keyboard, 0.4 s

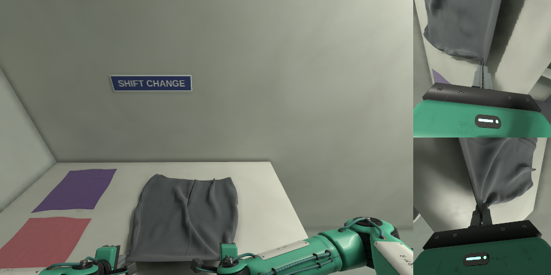R 63 638 274, 0 80 60, 1 -60 80, 3. L -283 641 267, 0 80 59, 0 59 -80, 2. Base. Head 0 31. Camera 1516, 0 52 85, 100 0 0

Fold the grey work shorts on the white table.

R> f31 s31 k3 x3 L> f30 s32 k3 x2
